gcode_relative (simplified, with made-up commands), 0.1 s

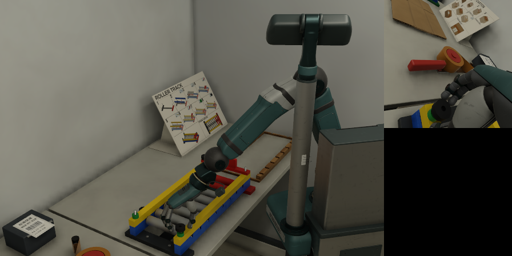R -2 518 109, -5 3 -100, -2 100 3, 41, tips 15 19 124, 24 75 125, 6 75 125. Base. Camera -1142 655 955, 90 -14 -41, -17 -99 -2

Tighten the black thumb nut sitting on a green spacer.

G91 G1 X-0.6 Y0.3 Z0.0 A-0.3 B-1.1 C1.3 S41.2
